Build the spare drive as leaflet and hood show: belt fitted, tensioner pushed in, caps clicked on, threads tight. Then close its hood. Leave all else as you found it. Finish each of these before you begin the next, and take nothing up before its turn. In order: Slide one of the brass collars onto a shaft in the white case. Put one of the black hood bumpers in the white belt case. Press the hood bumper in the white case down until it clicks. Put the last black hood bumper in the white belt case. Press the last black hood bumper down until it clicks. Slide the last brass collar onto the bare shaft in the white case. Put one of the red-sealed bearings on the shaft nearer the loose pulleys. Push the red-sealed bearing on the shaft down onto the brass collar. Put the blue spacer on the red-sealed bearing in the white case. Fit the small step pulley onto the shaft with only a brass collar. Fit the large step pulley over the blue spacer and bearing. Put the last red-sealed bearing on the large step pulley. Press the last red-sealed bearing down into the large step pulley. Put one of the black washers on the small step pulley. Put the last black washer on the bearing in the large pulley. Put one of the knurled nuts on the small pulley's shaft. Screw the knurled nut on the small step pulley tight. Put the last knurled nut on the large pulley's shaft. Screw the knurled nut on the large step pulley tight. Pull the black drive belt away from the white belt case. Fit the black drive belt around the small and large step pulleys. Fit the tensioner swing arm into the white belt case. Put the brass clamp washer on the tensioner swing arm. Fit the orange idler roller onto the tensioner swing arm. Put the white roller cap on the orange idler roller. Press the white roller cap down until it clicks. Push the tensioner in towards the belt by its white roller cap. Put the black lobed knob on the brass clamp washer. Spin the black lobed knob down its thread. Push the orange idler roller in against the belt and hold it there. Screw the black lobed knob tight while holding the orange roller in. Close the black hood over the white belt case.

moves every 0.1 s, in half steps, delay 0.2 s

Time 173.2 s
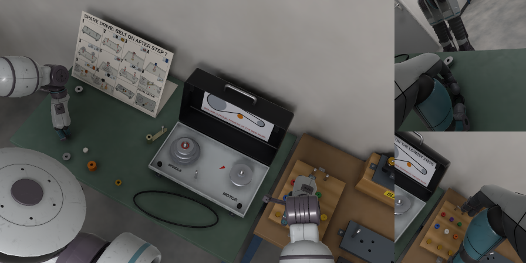C560 R592857386500600500547500588119t521486652i530630654m506630655e577822250 L386936489500600500471500596010t524464633i527421634m509446585e321814456

L497488501m500500496
L499480502
L504474500m500499498
L522466494
L543458490498502499500e508482508
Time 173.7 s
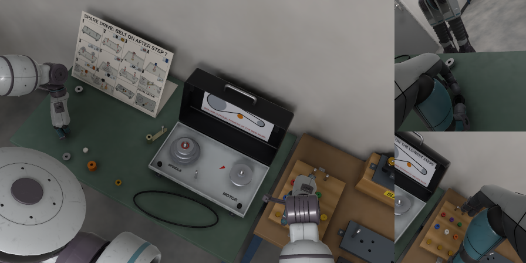C560 R592856386500600500547500588119t521486652i530630654m506630655e577822250 L386933489500600500471500596010t524464633i527422636m509446580e319813455

L575456486e523482518
L599458480499504497500e538488524
L612468475e549496529
L617468475e555498529
L614476471498502499500e561504530
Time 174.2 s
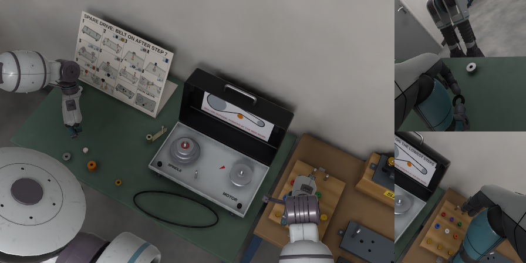C560 R592857386500600500547500588119t521486652i530630654m506630655e577822250 L402923485501600500473500596011t524464633i527422636m509445579e323809458

L614478469e564504529
L615480472e568504528
L616482470e573506528
L617482468e574506524
L616482466e575504522
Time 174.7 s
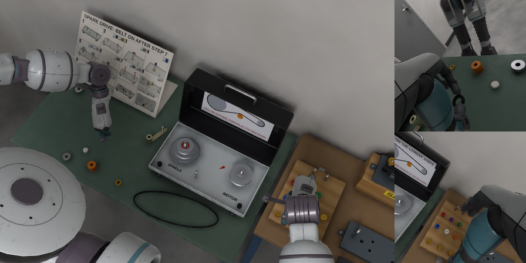C560 R592856386500600500547500588119t521486652i530630654m506630655e577822250 L428917479501600500474501597011t524464633i527422636m509445579e339809465

L614482465e579504520
L612484464499498497500e579504518
L614480465e580502516
L615482463501496498500e582502512
L614484461501494498500e583504508
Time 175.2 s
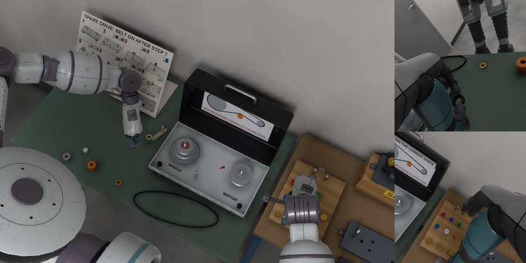C560 R592856386500600500547500588119t521486652i530630654m506630655e577822250 L460912469501600499474501596011t524464633i527422636m509445579e359810471

L614482461501494498500e585502505
L612484460501494498500e587504504
L612486460500492500500e589504500
L612484460500492500500e588502496
L614482461501492498500i501506497m500499499e590500492
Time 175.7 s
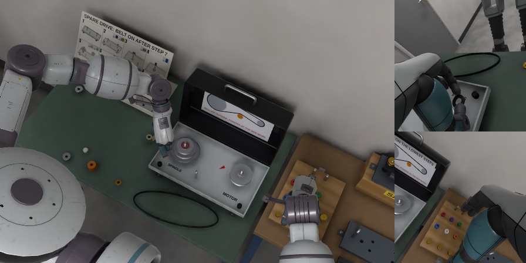C560 R592857386500600499547500588119t521486652i530630654m506630655e577822250 L489908459501600500469501595011t524464633i527422636m509445579e381811473

L613486458501492498500e592502488
L612488460500490500500e592502486
L613486462500488500500e593500480
L613488462501488498500e594502476
L615488463501488498500e595502470
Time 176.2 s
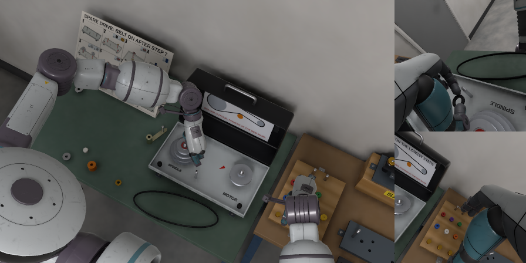C560 R592857386500600500547500588119t521486652i530630654m506630655e577822250 L515904450501600500463501593011t524464633i527422635m509444578e405811470

L615490463501488498500e596504466
L616492466500488500500e599506461
L613494467502488501500e596506455
L601502470503488499500e586510454
L581506477503490499500e567510458
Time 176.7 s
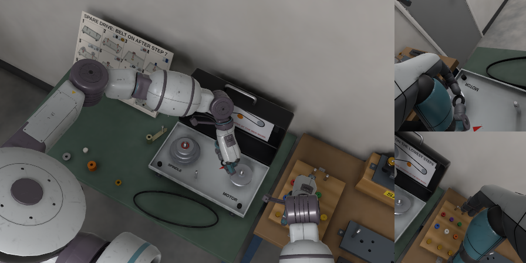C560 R592857386500600499547500588119t521486652i530630654m506630655e577822250 L547901439500600499452501588011t524464633i527422635m509444578e430812462

L546506489e539508475
L515506495e512506492
Le497500503
hold
hold
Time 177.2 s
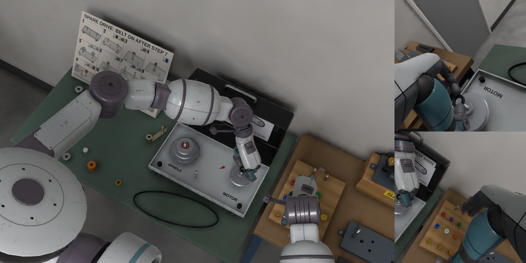C560 R592857386500600500547500588119t521486652i530630654m506630655e577822250 L561902435499600500448500585011t524464633i527422635m509444578e446814453

hold
hold
L502500501
hold
hold
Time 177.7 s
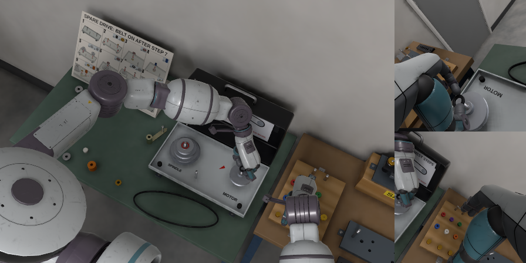C560 R592857386500600500547500588119t521486652i530630654m506630655e577822250 L561902435500600500448500585011t524464633i527422635m509444578e445814454

hold
hold
L498520499
L496538500
L496546500
L499534502t500496499i500505498
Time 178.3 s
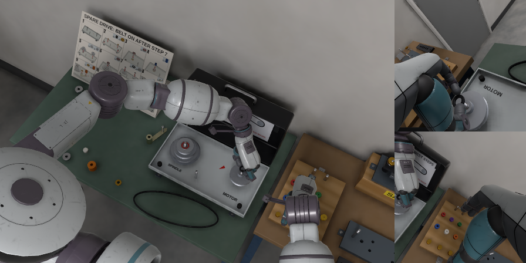C560 R592857386500600500547500588119t521486652i530630654m506630655e577822250 L561904435500600500448500585011t524464633i527422635m509444578e445815453

L502518501t500499499i500502499e504506495
Lt500501500i500499500e503498497
hold
Lt500501500i500498500
Lt500503500i499496500m500501504
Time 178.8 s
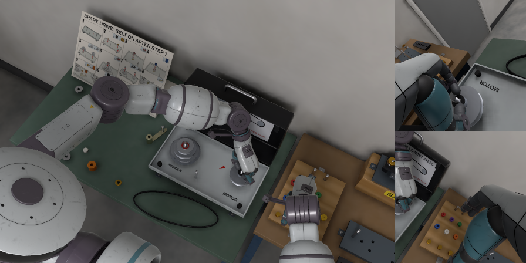C560 R592857386500600500547500588119t521486652i530630654m506630655e577822250 L561910435500600500448500585012t524465633i527422635m509444578e446819452

Lt500506500i499493500m500502509
Lt500504500m500502509
L500500500m500501509
Lm500500506
hold
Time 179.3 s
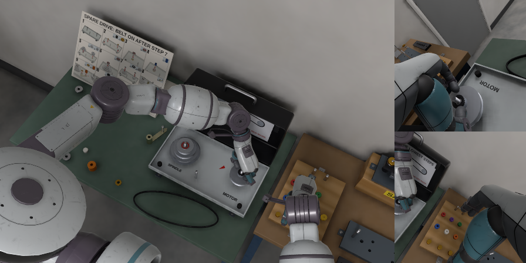C560 R592857386500600500547500588119t521486652i530630654m506630655e577822250 L561910435500600500448500585019t524470633i526415635m509446587e446819452

Lm500499502
hold
Lm500500501
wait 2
Rm500499500
Ri497500500m500482500
Ri494500500m500450485
Ri493500499m502433457
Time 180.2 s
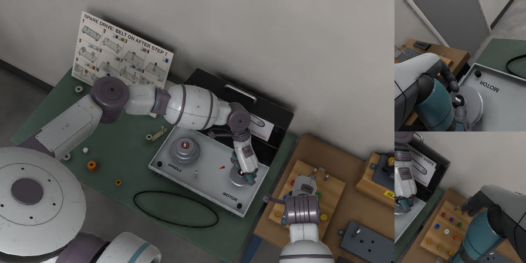C560 R592857386500600500547500588119t521486652i530630654m506629655e577822250 L561910435500600500448500585020t524470633i526414635m509446593e446819452

Ri495500499m503447443
Rm503476456
hold
Rm500499494
hold
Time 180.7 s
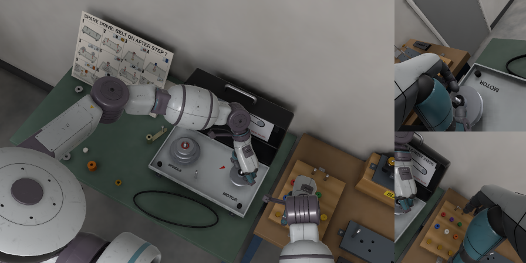C560 R592857386500600500547500588086t521486652i522629653m509555596e577822250 L561910435500600500448500585020t524470633i526414635m509446593e446819452

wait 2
R505488526505504504500t500502501i499491502 L482476506500496500500
R508478553510510508500t500505501i499487502 L466452510500490500500
R509476562510512506500t500508501i500486501 L454448518500488500500e440450546
R506492552508510506500t500511501i500488500e520472534 L451470514498490499500e446464536
R507504546507506505500t500512501i500490500e508544538 L452486512497490501500
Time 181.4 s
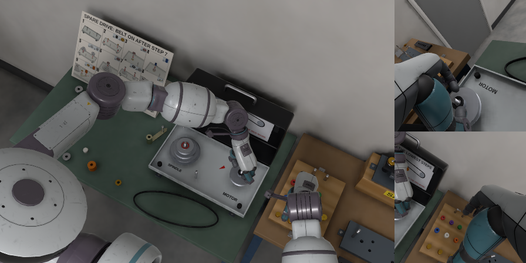C560 R593855391497600503550499587080t522488652i521621654m508555593e580816253 L558906436500600501445499584020t524470633i526414635m509446593e441816456

R509508545508506506500i500490500e500586548 L457488510499490502500
R511508548508506506500t500505498i500489500e498582551 L456486512499490502500
R511510567510510508500t500506499i500489500e497588570 L433486520500486500500
R511508593511512509500t500508499i500489500 L405482532500482500500
R508508612513510510500t500510500i501489500 L385484537499478502500e383460538
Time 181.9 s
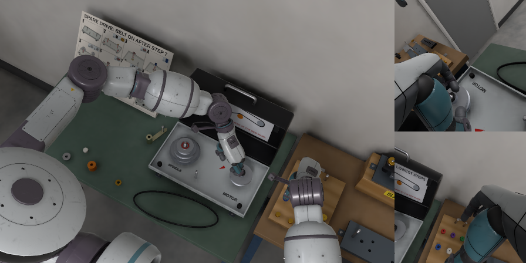C560 R595854402493599509556497583057t522502654i521605654m508555593e582824263 L547901439499600500438499579020t524470633i526414635m509446593e428808464

R506508615515510511500t499511500i500495500 L381492535497476501500e382462533
R505500613515508511500t500511500i501496500 L386494535499474502500e383460527
R498494610512506512500t500511500i500498500 L389494534499474502500e384462519
R486488607512502512500t500506500i500501500 L389498532499474502500e387464512
R471484607512500512500t501508499i501490498m500500498 L388498536499472502500e387462505
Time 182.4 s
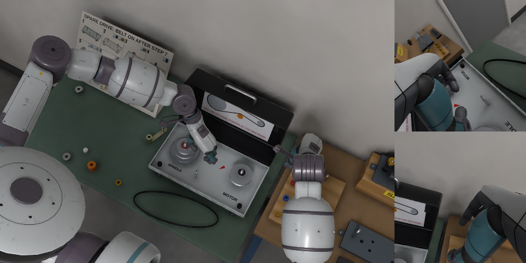C560 R597856428485597520563493577037t521515653i522591654m508554593e581844289 L522898447499600500425499566020t524470633i526414635m509446593e400798473

R457484603512496514500t500499500i499500500m500500499 L384502534497470501500e388464499
R448484600510494513500t500501501i500500501 L385502532498470499500e388462493
R443486596509492515500t500501501i500501501m500500501 L386500531500470500500
R440490592507488514500t502520497i503481496m500500498 L385500528500470500500e378484480
R437498591506486516500t500502500i499500500m500500501 L385500526500468500500e363512471
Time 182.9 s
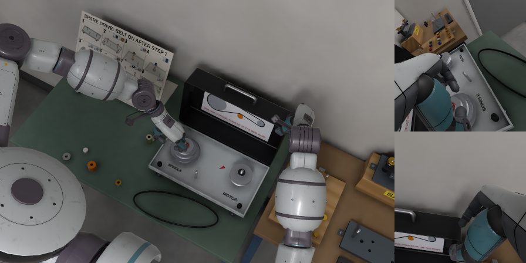C560 R589852457472591530563494578027t521524653i522588654m508554592e577852316 L491897456499600500410499543020t524470633i526414635m509446593e371788474

R435502590505484515500t499499500m500500501 L385498526500466500500e356528462
R431514584504484517500i498511502 L385496528500466500500e358526452
R433528574505484515500 L383498525500466500500
R444542551504488512500t500499500 L397500520500470500500
R462542530 L418498514502474501500e403522447
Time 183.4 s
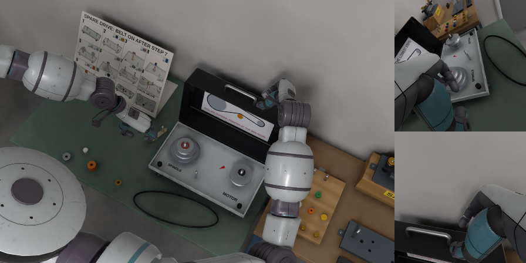C560 R573851480456585529553498585021t521529653i522587655m509554593e570855339 L462897463500600500401500516020t524470633i526414635m509446593e337789466

R474544515501498503500 L451500508502484501500e439524464
R478542512 L479500504
R484528508
R496512505 L504500502
hold
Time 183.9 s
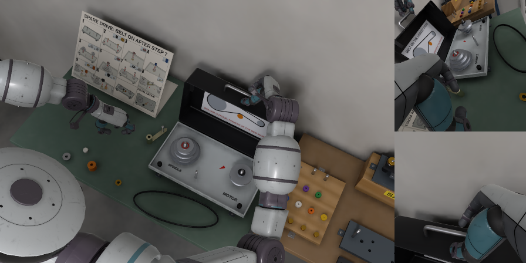C560 R562861489449582527548500588023t521528653i522588655m509554593e564861345 L444897467501600500400501497020t524470633i526414635m509446593e316794456

Rt500501500i500498500
Rt500505500i501495500
Rt500508500i501491500
Rt500510500i501489500
Rt500510500i501494500
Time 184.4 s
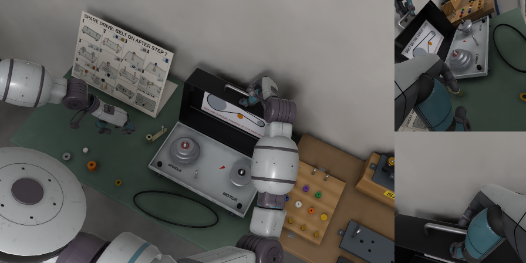C560 R561863489449582528548500588020t521529653i522586655m509554593e563861345 L444897467500600500400500497020t524470633i526414635m509446593e317793456

R500500500t500508500i501495500
Rt500503500i501496500
Ri500496499
Rt501513496i502485495m500500497
Rt500501500i500499500m500500499
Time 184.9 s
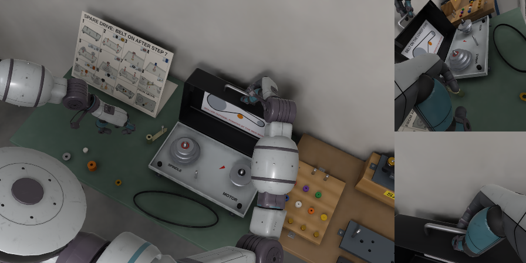C560 R561863489449582528548500588002t522542653i524575655m509554593e563861345 L444897467500600500400500497020t524470633i526414635m509446593e317793456

Rt501508498i501493498m500500499
Rt501514495i502486495m500500496
Rt502516494i503485494
Rt501511496i502489496m500500496
Rt501508498i502492498m500500496
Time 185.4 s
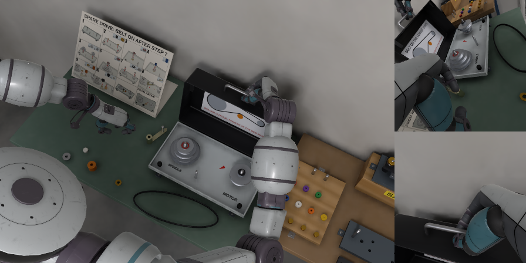C560 R561863489449582528548500588000t522546652i525569654m509554591e563862345 L444897467500600500400500497020t524470633i526414635m509446593e317794456

Rt501507498i501493498m500500496
Rt500505498i500495498m500500496
Rt500503499i500497499m500500496
Rt500501500i500499500m500500496 L497500501
R500496500t501500500i500501500m500501498
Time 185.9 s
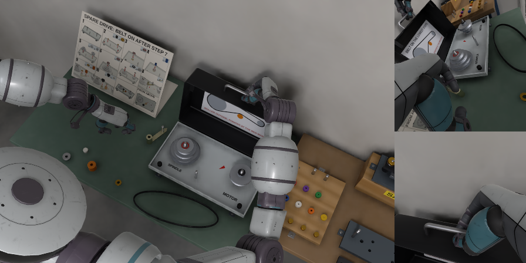C560 R562863489450582528548500588000t522547652i525568654m509555584e563862345 L444897467500600501400500497020t524470633i526414635m509446593e317793456

Rt501500500i500501500m500500501 L498500499
Rt501500500i500501500m500500503
Rt501500500i500501500m500499504
Rm500500504
R497498492501500498500t500501500i500499500m500500503 L500484500498502499500t500501500i500498500
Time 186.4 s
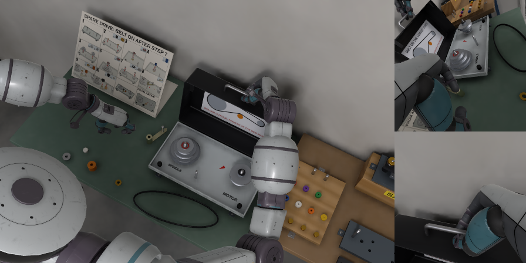C560 R561862489450582528548500588000t521545652i525570654m509555582e563861345 L444897467500600500400500497020t524470633i526414635m509446593e316793456

R488492476506500496500t500504499i500496499m500500501 L502448501497506501500
R475486455511500494500t501507498i501493498m500500498 L503410503497510501500
R465484433516500494500t500498501i500501500m500500503 L507388503497512501500
R457486415519500491500t500496501 L512382503497514501500e495462496
R450490406522498489500t500495501i500502500 L519380506496514500500e506458502
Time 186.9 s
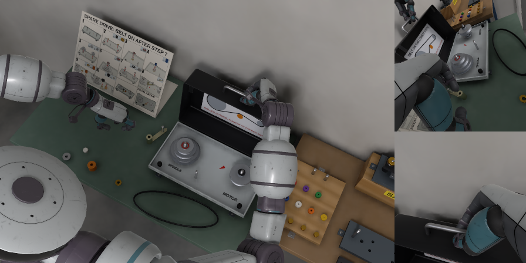C560 R560861487451582530548497588000t522546652i524572655m509555586e564864340 L444890467500600499400500500021t524471633i525412635m509446593e315791455

R448500401522498488500t500498501m500500503 L530384512496512500500e518460510
R446508400524498488500m500500503 L543388522495512502500e535462519
R446520400524498488500t500501500i500498500 L555404534497510503500e555464529
R448528401524498488500i500497500m500500502 L572424551497510501500e576470540
R451540404524500488500m500500502 L576456566497508501500e587482545
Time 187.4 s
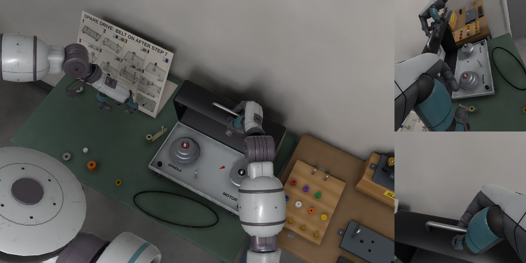C560 R547859463461579546546474585002t522542654i524575655m509554590e562873311 L450859470500600496401500512022t524471633i525412635m509446593e317781455

R452548411524500490500 L574482583497506501500e591496546
R455554416522498489500 L567500595497504501500e589506541
R456564419522498488500 L563520598497502501500e591516537
R459570422525500487500i500501500 L566534592e592522534
R459580427524500488500 L568552580500500500500e594530530
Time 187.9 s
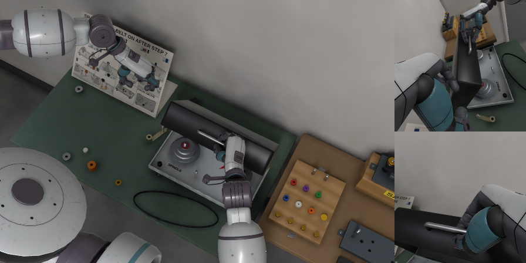C560 R535868440468572562542452577000t522543653i524572655m509554593e550881278 L468848487498600493402499519022t524471633i525412635m509446593e338778466

R466582436522498489500 L575566566500498500500e595538526
R473574450519498491500 L581570551500496500500e595538522
R481566462516500494500 L582580536502494501500e591542516
R485554472511500494500 L578594521502492501500e584548511
R492534484509500495500t500502499 L570596514501490498500e576550505
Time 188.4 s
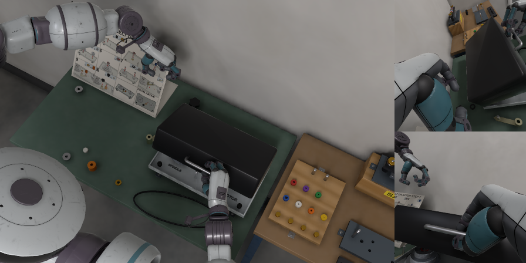C560 R526886424476561575535433566002t521542654i524573655m509554593e531884253 L486860505498600491402500519022t524471633i525412635m509446593e362786473

R497516492t500503499 L562602508501490498500e566552502
R499508497 L550614504501488498500e556558500
Rt500504499 L540618502503488499500e546560498
L530618501503486499500e539562495
L520620499500486500500e532564491
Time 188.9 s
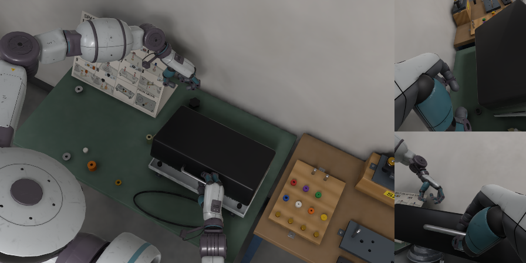C560 R524894420478557579533428561002t521542653i524573655m509554593e525884247 L502882509498599490401500512022t524471633i525412635m509446593e382799474

Rt500504499 L512616498500486500500e526562489
Rt500505499 L505604498501488498500e520556489
L503578499503490499500
L500542500503494499500
hold
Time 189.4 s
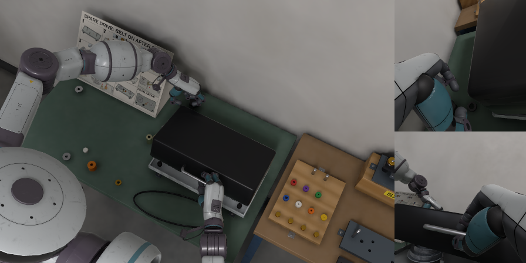C560 R524893420478557579533428561001t521542653i524573655m509554593e525884247 L509913509500599489400500500022t524471633i525412635m509446593e391815472

hold
hold
L509524495
L521546491
Rt500502500 L527566487
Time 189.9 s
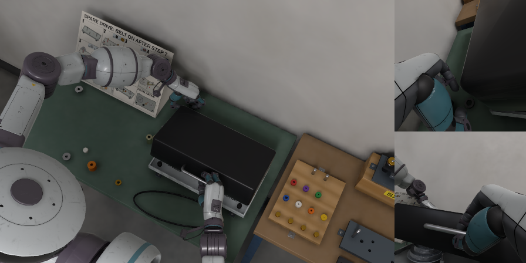C560 R524893420478557579533428561000t521544653i524573655m509554593e525884247 L509918509500599490400500497022t524471633i525412635m509446593e392818471

L525562491
L518552494e530534486
L509542495e522524489
L502532501
L500526500
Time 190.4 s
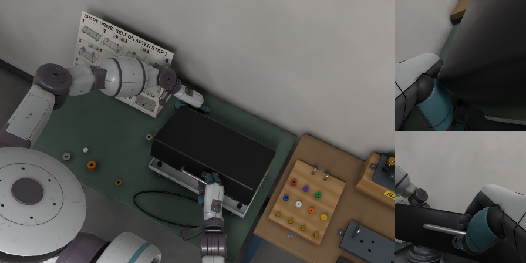C560 R524894420478557579533428561000t521543654i524573655m509554593e525884247 L514932507500599489400500498022t524471633i525412635m509446593e400828468

L498520499
Li499500501
Lt500501501i499500501
Rt501502499 L498514499
hold
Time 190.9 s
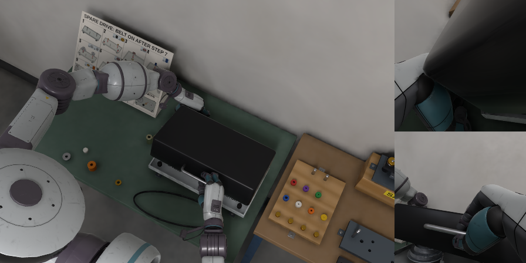C560 R524894419478557579533428561000t521544654i524573655m509554593e525884247 L514936507501599490400501497021t524471633i525412634m509446593e402831466

L498510499
L496506498
L496504498t500497501i500502501
Lt500496501i500504501
hold
L498504499t500497500i500504500
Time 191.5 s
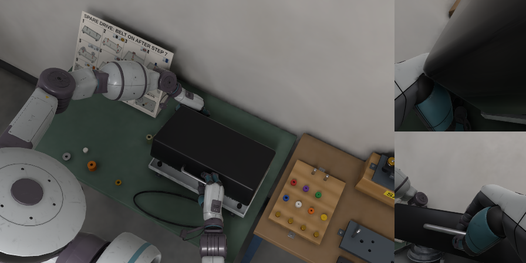C560 R524894420478557579533429561000t521543653i524573655m509554593e525884247 L514936507501599490400500497021t524471633i525413634m509446593e401831466

Li500504500
Lt500498500i500504500
Lt500498501i500504501
Rt501503499 Lt500497501i500504501
Lt500497500i500504500
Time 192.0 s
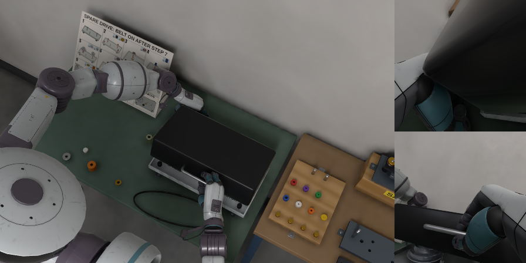C560 R524894420478557579533428561001t521543653i524573655m509554593e525884247 L514936507500599490400500497013t524466633i526419635m509446593e401830467

Lt500497500i500505500
Lt500500499i500502499
Lt501498498i501504498m500500497
Lt501495498i501505497m500501496
hold
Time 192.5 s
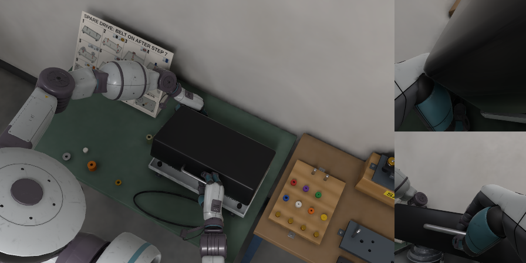C560 R524893420478557579533428561000t521543653i524573655m509554593e525884247 L514935507501599490400500497010t524465633i526422636m509446593e401830466

Li501506498m500500496
Lm500500496
Rt501503500 Lm500500496
Lm500500496
hold
